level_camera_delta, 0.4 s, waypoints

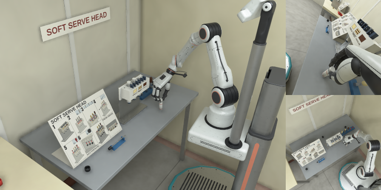R 146 1031 1586, 0 100 0, -86 0 -51, 15, tips 21 50 176, 34 86 178, 8 86 178, -14 57 90, -30 56 81. Base. Camera 1128, 1 53 85, 100 -1 0

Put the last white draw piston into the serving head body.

R499425501500496500486t503527490i497485495m500486494r500501493l500502495 B500500500
